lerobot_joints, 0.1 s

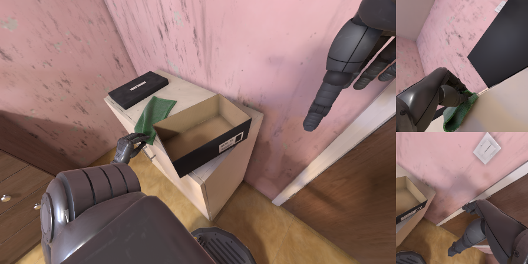R joints 140 10 -79 104 -83 100 -86, 364 52 344, 0 0 -100, 100 0 0, 96, tips 15 -12 123, 21 106 124, 4 106 125, -13 107 122, -28 104 102. L joints -35 -2 59 111 156 -46 -115, 215 520 23, 91 22 -34, -33 -9 -94, 0, tips 15 -37 126, 22 -51 126, 4 -49 126, -12 -47 122, -28 -49 109. Torso joints 186. Camera 128 59 485, 42 50 -76, 68 -72 -11
{"right_j1.pos": 140.5, "right_j2.pos": 10.3, "right_j3.pos": -79.1, "right_j4.pos": 103.7, "right_j5.pos": -82.9, "right_j6.pos": 100.2, "right_j7.pos": -85.6, "right_grip.pos": 100, "right_thumb_x.pos": 14.9, "right_thumb_y.pos": -12.0, "right_thumb_z.pos": 123.1, "right_index_x.pos": 21.1, "right_index_y.pos": 105.6, "right_index_z.pos": 124.2, "right_middle_x.pos": 3.9, "right_middle_y.pos": 106.3, "right_middle_z.pos": 125.3, "right_ring_x.pos": -12.6, "right_ring_y.pos": 106.7, "right_ring_z.pos": 121.6, "right_little_x.pos": -28.2, "right_little_y.pos": 104.3, "right_little_z.pos": 102.2, "left_j1.pos": -35.1, "left_j2.pos": -1.7, "left_j3.pos": 59.2, "left_j4.pos": 111.5, "left_j5.pos": 155.7, "left_j6.pos": -45.6, "left_j7.pos": -114.9, "left_grip.pos": 0, "left_thumb_x.pos": 15.1, "left_thumb_y.pos": -37.2, "left_thumb_z.pos": 125.6, "left_index_x.pos": 22.0, "left_index_y.pos": -51.0, "left_index_z.pos": 125.8, "left_middle_x.pos": 3.9, "left_middle_y.pos": -49.2, "left_middle_z.pos": 126.5, "left_ring_x.pos": -12.3, "left_ring_y.pos": -47.1, "left_ring_z.pos": 122.0, "left_little_x.pos": -28.0, "left_little_y.pos": -48.8, "left_little_z.pos": 108.8, "t1.pos": 186.0}

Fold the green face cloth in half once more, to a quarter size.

{"right_j1.pos": 140.5, "right_j2.pos": 10.3, "right_j3.pos": -79.1, "right_j4.pos": 103.7, "right_j5.pos": -82.9, "right_j6.pos": 100.2, "right_j7.pos": -85.6, "right_grip.pos": 100, "right_thumb_x.pos": 14.9, "right_thumb_y.pos": -12.0, "right_thumb_z.pos": 123.1, "right_index_x.pos": 21.1, "right_index_y.pos": 105.6, "right_index_z.pos": 124.2, "right_middle_x.pos": 3.9, "right_middle_y.pos": 106.3, "right_middle_z.pos": 125.3, "right_ring_x.pos": -12.6, "right_ring_y.pos": 106.7, "right_ring_z.pos": 121.6, "right_little_x.pos": -28.2, "right_little_y.pos": 104.3, "right_little_z.pos": 102.2, "left_j1.pos": -35.3, "left_j2.pos": -1.4, "left_j3.pos": 59.4, "left_j4.pos": 112.5, "left_j5.pos": 155.6, "left_j6.pos": -44.6, "left_j7.pos": -114.2, "left_grip.pos": 0, "left_thumb_x.pos": 16.0, "left_thumb_y.pos": -54.1, "left_thumb_z.pos": 119.9, "left_index_x.pos": 20.4, "left_index_y.pos": -41.7, "left_index_z.pos": 122.4, "left_middle_x.pos": 4.5, "left_middle_y.pos": -43.3, "left_middle_z.pos": 123.5, "left_ring_x.pos": -12.3, "left_ring_y.pos": -47.3, "left_ring_z.pos": 121.9, "left_little_x.pos": -27.8, "left_little_y.pos": -49.6, "left_little_z.pos": 109.2, "t1.pos": 185.9}
